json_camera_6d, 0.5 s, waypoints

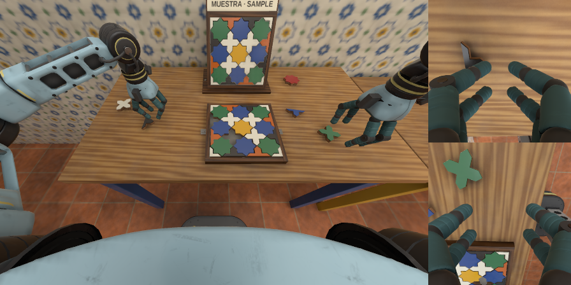R 378 -33 400, 0 54 84, 4 84 -54, 63, tips 19 -40 131, 19 39 131, -19 39 131, -19 -39 131. L -217 -110 517, 0 54 84, 100 2 -2, 19, tips 19 18 131, 19 -17 131, -19 -18 131, -19 18 131. Base. Head 0 57. Camera 441, 0 -54 -84
{"right": {"position": [0.378, -0.033, 0.400], "rotation": [0.999, -0.039, 0.022, 0.045, 0.841, -0.538], "gripper": 0.063, "thumb": [0.019, -0.040, 0.131], "index": [0.019, 0.039, 0.131], "middle": [-0.019, 0.039, 0.131], "ring": [-0.019, -0.039, 0.131]}, "left": {"position": [-0.217, -0.110, 0.517], "rotation": [0.031, -0.843, 0.537, 1.000, 0.024, -0.019], "gripper": 0.019, "thumb": [0.019, 0.018, 0.131], "index": [0.019, -0.017, 0.131], "middle": [-0.019, -0.018, 0.131], "ring": [-0.019, 0.018, 0.131]}, "base": [0.000, 0.000, 0.000], "head": [-0.001, 1.000]}

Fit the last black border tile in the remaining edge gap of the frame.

{"right": {"position": [0.378, -0.033, 0.400], "rotation": [0.999, -0.040, 0.021, 0.045, 0.841, -0.539], "gripper": 0.063, "thumb": [0.019, -0.040, 0.131], "index": [0.019, 0.040, 0.131], "middle": [-0.019, 0.040, 0.131], "ring": [-0.019, -0.040, 0.131]}, "left": {"position": [-0.270, -0.099, 0.539], "rotation": [0.015, -0.842, 0.539, 1.000, 0.014, -0.005], "gripper": 0.019, "thumb": [0.019, 0.018, 0.131], "index": [0.019, -0.018, 0.131], "middle": [-0.019, -0.018, 0.131], "ring": [-0.019, 0.018, 0.131]}, "base": [0.000, 0.000, 0.000], "head": [-0.004, 1.000]}
